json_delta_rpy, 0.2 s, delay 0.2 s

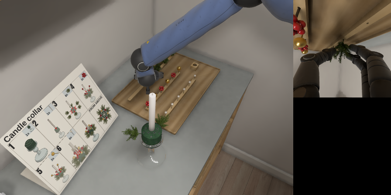R 863 -633 65, 38 -69 -62, 88 47 1, 32, tips 0 -29 176, 15 29 178, -15 23 178. Base. Camera 370 175 898, 36 -58 -73, -85 -53 0

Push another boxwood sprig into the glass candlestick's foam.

{"arm": {"position": {"x": 0.7, "y": -0.6, "z": 10.7}, "grip": 0.11}}
